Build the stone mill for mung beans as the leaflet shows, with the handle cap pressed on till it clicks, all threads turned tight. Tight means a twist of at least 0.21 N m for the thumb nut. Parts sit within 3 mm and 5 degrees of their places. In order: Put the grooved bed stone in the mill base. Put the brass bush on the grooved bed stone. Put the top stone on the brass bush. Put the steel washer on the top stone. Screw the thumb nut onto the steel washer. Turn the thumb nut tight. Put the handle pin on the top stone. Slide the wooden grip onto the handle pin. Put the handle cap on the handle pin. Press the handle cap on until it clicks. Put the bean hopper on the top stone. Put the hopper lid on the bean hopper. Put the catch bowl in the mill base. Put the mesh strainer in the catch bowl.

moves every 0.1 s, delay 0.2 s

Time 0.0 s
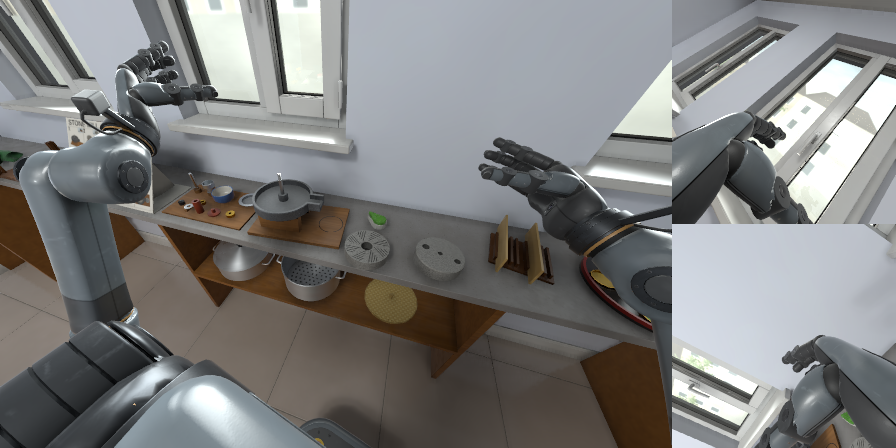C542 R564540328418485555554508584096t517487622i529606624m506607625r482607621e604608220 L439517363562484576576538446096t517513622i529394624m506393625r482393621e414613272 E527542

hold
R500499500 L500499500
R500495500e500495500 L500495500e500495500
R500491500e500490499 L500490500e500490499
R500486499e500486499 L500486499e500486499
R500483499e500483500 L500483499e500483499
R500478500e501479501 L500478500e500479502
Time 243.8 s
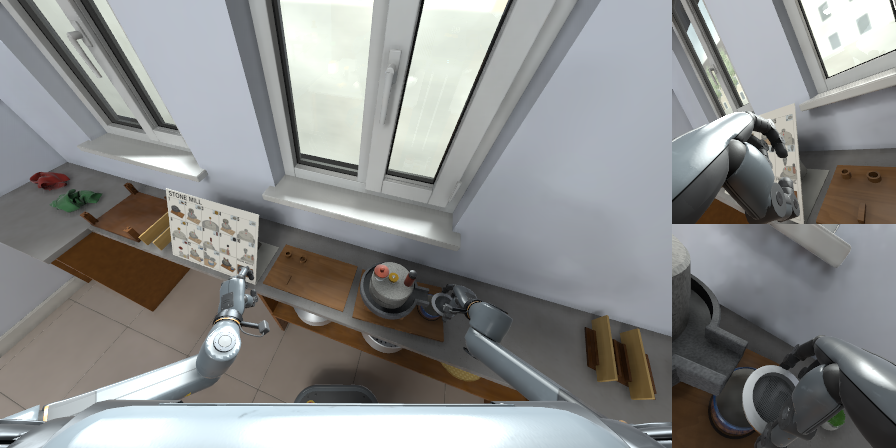C550 R597693319485599504538502593056t517495624i528591625m506545564r487542557e614598220 L440660320509582557537550422013t517474608i526433609m506456575r487460567e385588228 E500550

hold
hold
R496500501
R493500501t501509502i499489501r500501499
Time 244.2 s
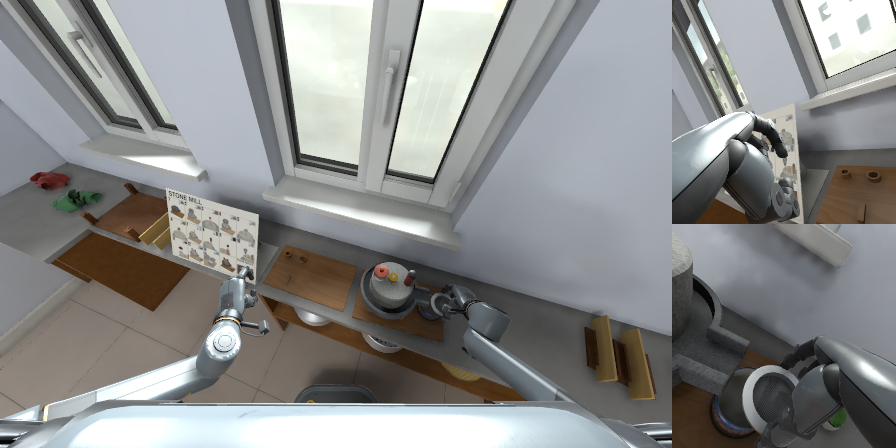C550 R597693319485599504538502593056t517495624i528591625m506545564r487542557e613599220 L440660320509582557537550422013t517474608i526433609m506456575r487460567e385588228 E500550

R490501502
R488501503
R488501503
R490501502500500501500
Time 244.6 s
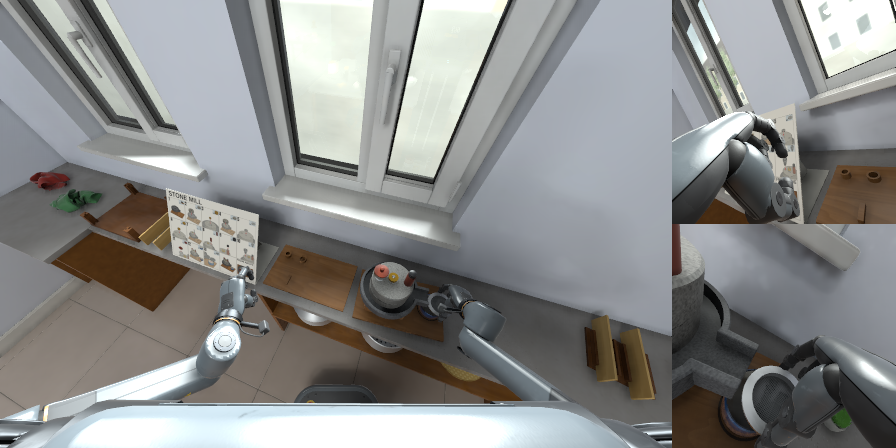C550 R594693320485599504538502593057t516494624i528590625m506545564r486543556e612600220 L440660320509582557537550422013t517474608i526433609m506456575r487460567e385588228 E500550

R493501501
R495500501
hold
hold
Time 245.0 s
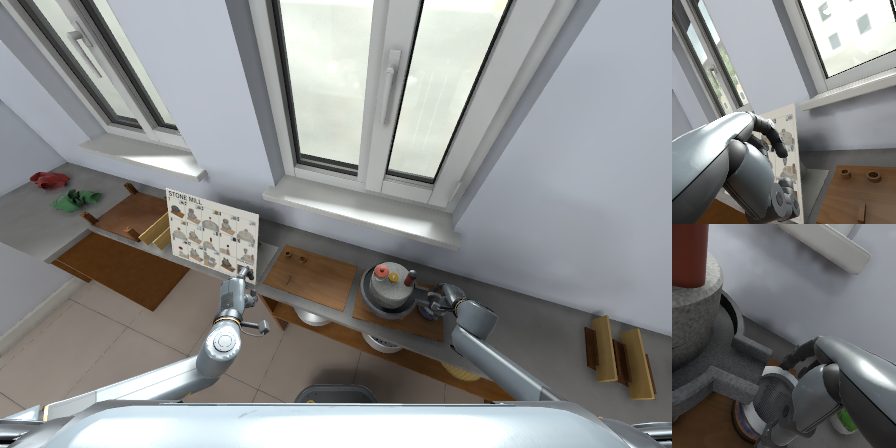C550 R590694320485599504538502593057t516494624i528590625m506545564r486543556e611602220 L440660320509582557537550422013t517474608i526433609m506456575r487460567e385588228 E500550

hold
R500501500
R500503500500500499500
R500504500
R500504500
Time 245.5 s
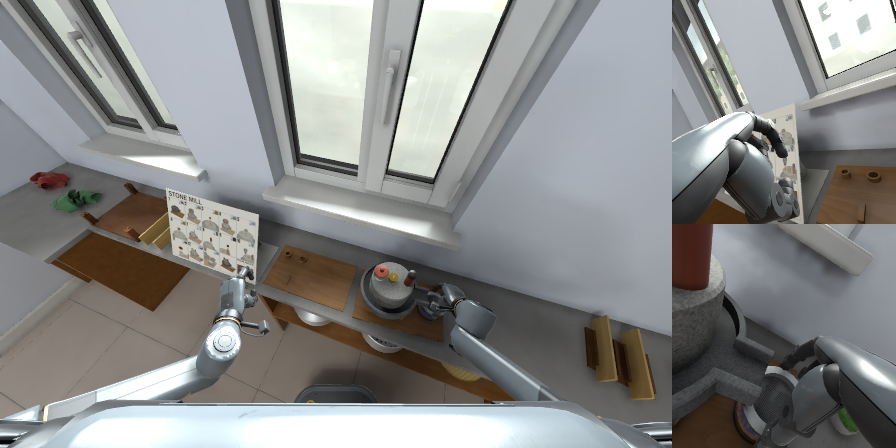C550 R589694321485599504538502593057t516494624i528590625m506545564r486543556e610602221 L440660320509582557537550422013t517474608i526433609m506456575r487460567e385588228 E500550

R501504500501500500500
R501505500
R500505500
R499504500
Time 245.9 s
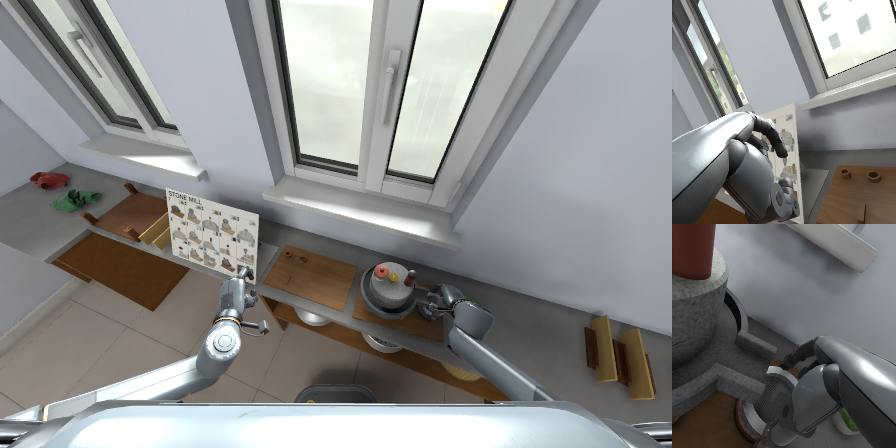C550 R589696321485599505538501593057t516494624i528590625m506545564r486543556e609604220 L440660320509582557537550422013t517474608i526433609m506456575r487460567e385588228 E500550

R500504500
R500503500
R500502500
hold
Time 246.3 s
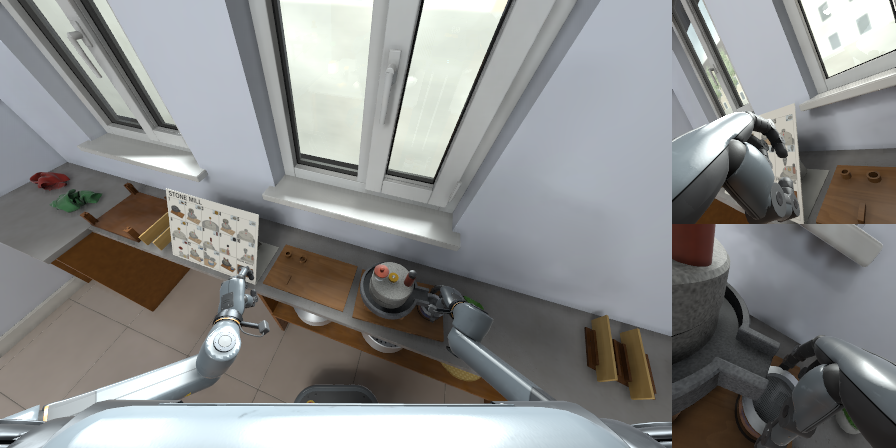C550 R589698321485599505538501593057t516494624i528590625m506545564r486543556e608605221 L440660320509582557537550422013t517474608i526433609m506456575r487460567e385588228 E500550

hold
R500501500t501508501i499492500
R500502500t500502500i500497500
Rt500499500i500501500
Rt500499500i500502500
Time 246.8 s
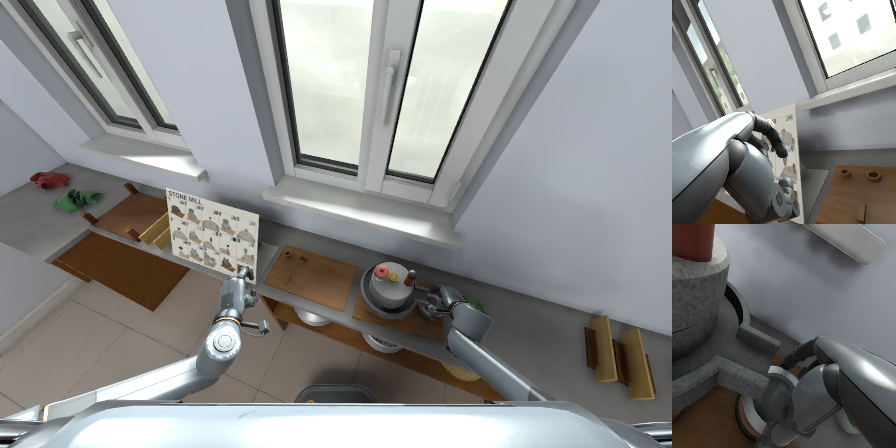C550 R590698321485599505538501593057t516494624i528590625m506545564r486543556e607605221 L440660320509582557537550422013t517474608i526433609m506456575r487460567e385588228 E500550

Rt500499500i500502500
R500499500t500499499i500502500
R501495500t500498499i500506500m500500502r500499502
R503489499t501497499i501509500m500499505r500499505
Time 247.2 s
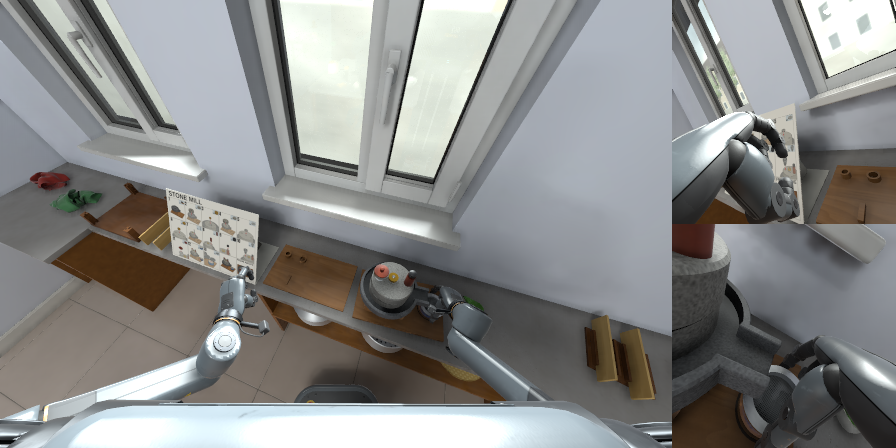C550 R589699321485599505538501593060t516492623i528592625m506545564r486543556e607606221 L440660320509582557537550422013t517474608i526433609m506456575r487460567e385588228 E500550

R507483498t501496499i501508499m500498507r500499505
R512478496t500498500m500499507r500499505
R516477495t500501501m500500505r500499505e519477496
R517479495t500502501m500501503r500499505
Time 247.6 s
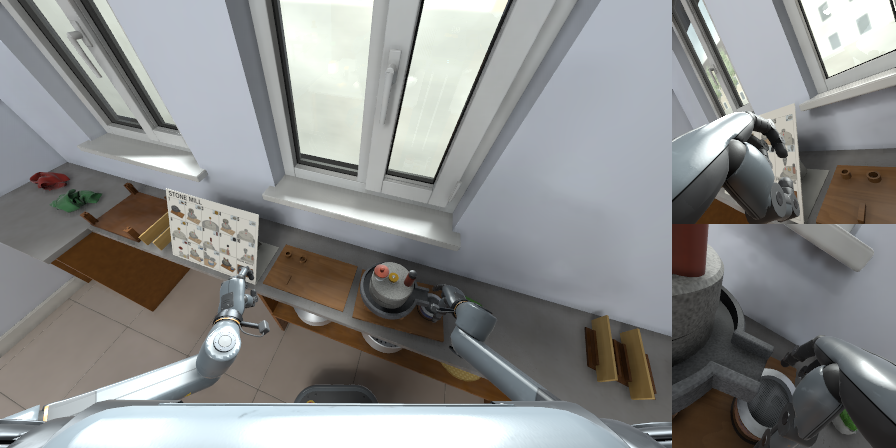C550 R591694320485599505538501593067t517489622i529602625m506544569r487542560e610603220 L440660320509582557537550422013t517474608i526433609m506456575r487460567e385588228 E500550

R513484497t500501500m500500502
R509489498
R505494499m500500501
hold
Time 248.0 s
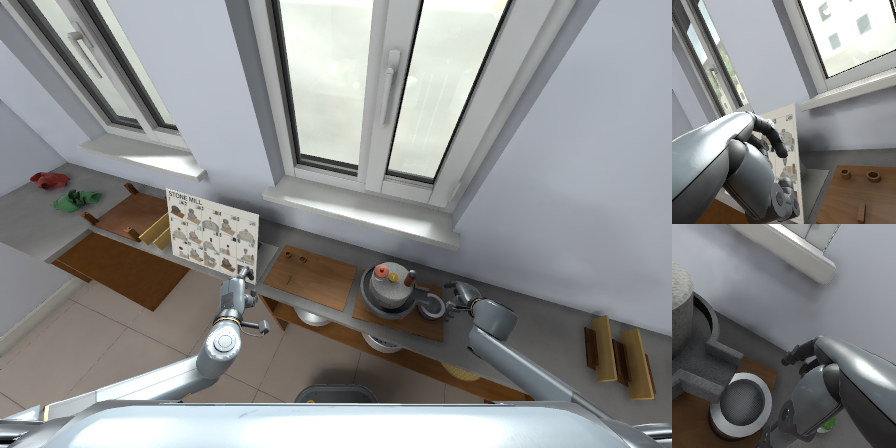C550 R597685318485599505538501593068t517489623i529603624m506544574r487540566e617594218 L440660320509582557537550422013t517474608i526433609m506456575r487460567e385588228 E500550

hold
R502499497 L494501502500498500500
R504496493500502500500 L486503505500496500500
R507493489500503500500 L477505508500494500500
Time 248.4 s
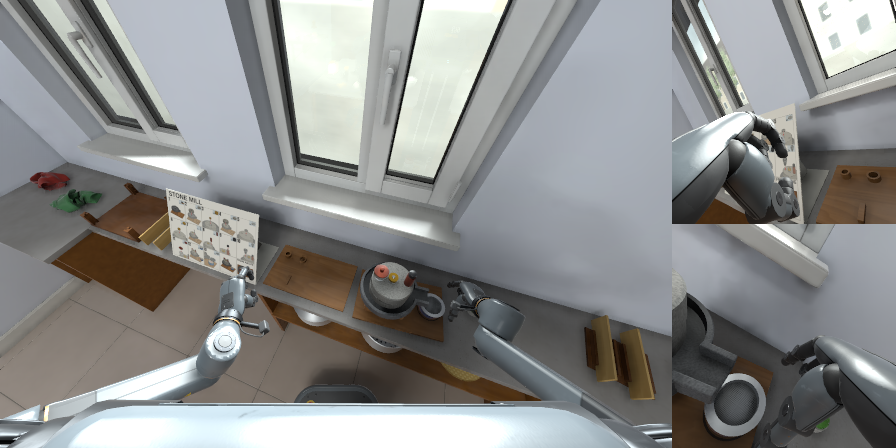C550 R599684318485599505538501593068t517489622i529603624m506544575r487540566e618592217 L440660320509582557537550422013t517474608i526433609m506456575r487460567e385588228 E500550

R510491486500503500500 L470506510500492500500
R510491483500504500500 L466507511500490500500
R511491483500504500500 L466507512500490500500e500501504
R510491485500503500500 L469507510500491500500e500501505
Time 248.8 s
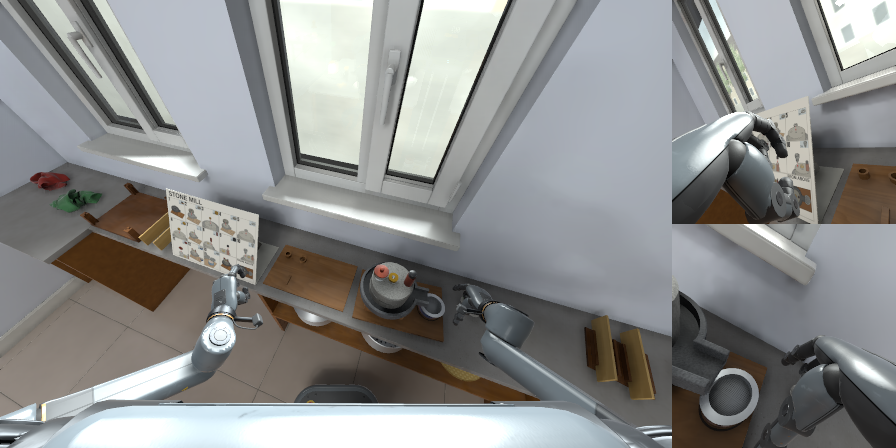C550 R602681314485599505541501591068t517489622i529603624m506544575r487540566e619589213 L431663324504582557544550425013t517474608i526433609m506456575r487460567e385588228 E500550

R508493489500503500500 L474506509500492500500e500501503
R506495492 L482504506500494500500
R503497495500502500500 L489502504500496500500
R502499497 L494501502
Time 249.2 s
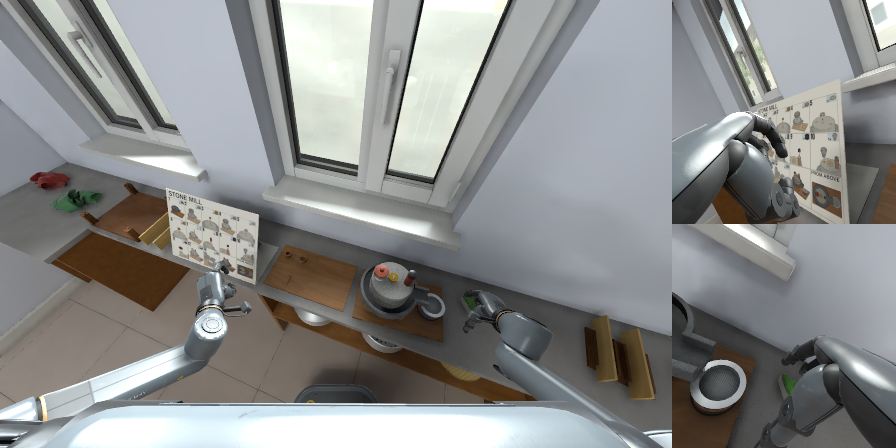C550 R606677307486599506546501589068t517489622i529603624m506544575r487540566e619584207 L417665328497582557554550432013t517474608i526433609m506456575r487460567e385588230 E500550

hold
hold
R500500500
hold
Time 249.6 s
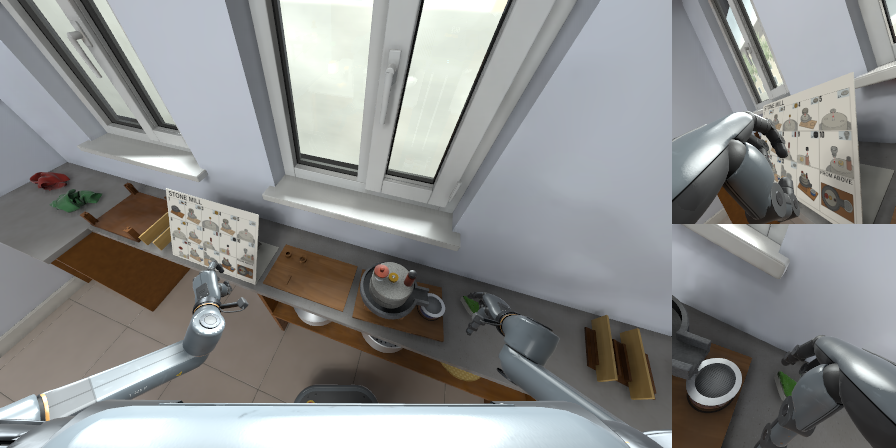C550 R607676306486599507548501588068t517489622i529603624m506544575r487540566e619583205 L414666329495582557556550434013t517474608i526433609m506456575r487460567e385588230 E500550

hold
hold
hold
hold
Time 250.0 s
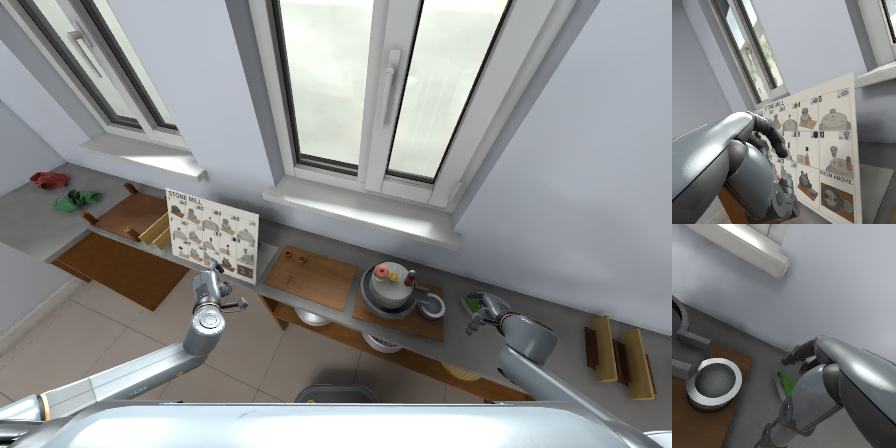C550 R607676306486599507548501588068t517489622i529603624m506544575r487540566e619583205 L414666329495582557556550434013t517474608i526433609m506456575r487460567e385588230 E500550

hold
hold
hold
hold
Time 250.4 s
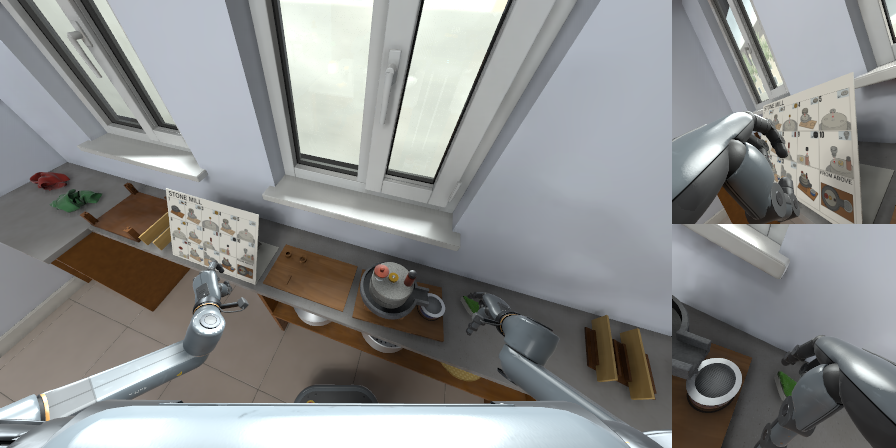C550 R607676306486599507548501588068t517489622i529603624m506544575r487540566e619583205 L414666329495582557556550434013t517474608i526433609m506456575r487460567e385588230 E500550

done
